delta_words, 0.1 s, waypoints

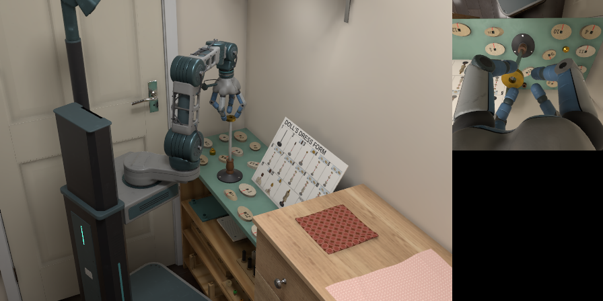R 9 1014 2040, 3 100 -2, 33 1 94, 40, tips 0 -38 157, 22 0 152, 0 22 152, -39 0 157. Base. Camera 1300, 0 50 86, 100 0 0

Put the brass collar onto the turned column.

R down 36 near 1 tipnear 3 tipright 1 close 15t500511496i499500500m500500500r519502493 B500500500
